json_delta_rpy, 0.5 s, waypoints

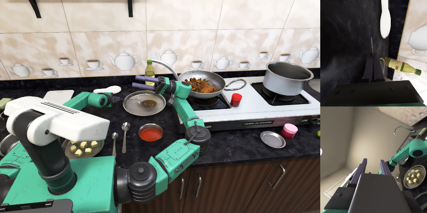R 481 -198 300, -12 94 31, 33 33 -88, 40. L 742 -70 32, 78 -34 -53, 54 -7 84, 1. Camera -240 -209 710, 79 -10 -61, -11 -99 2

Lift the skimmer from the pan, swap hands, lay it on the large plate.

{"right": {"position": {"x": 0.0, "y": -0.2, "z": -0.1}, "rotation": {"roll": 0.0, "pitch": 0.0, "yaw": -0.1}}, "left": {"position": {"x": -3.3, "y": 1.0, "z": 2.2}, "rotation": {"roll": 0.0, "pitch": 0.1, "yaw": 0.0}, "grip": 0.22}}
